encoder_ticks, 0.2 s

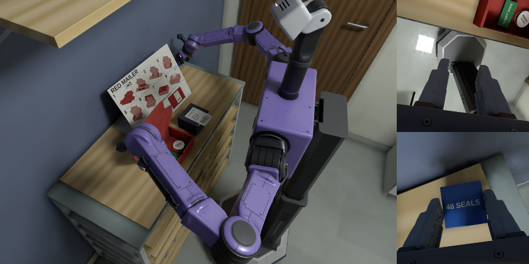R joints 87 63 70 67 65 45 26, 648 -547 924, 52 -20 -83, -36 -93 0, 54. L joints 170 76 25 120 89 105 -2, 397 301 1152, -1 -26 -97, -7 -96 26, 36. Torso joints 823. Base. Camera 140 737 1927, 18 -61 -77, -95 -30 2
3035,2764,2841,2812,2787,2557,2341,54,3980,2908,2330,3414,3060,3244,2030,36,823,0,0,2048

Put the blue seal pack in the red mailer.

3033,2762,2842,2809,2790,2556,2339,51,3977,2905,2332,3413,3062,3241,2030,36,823,0,0,2048
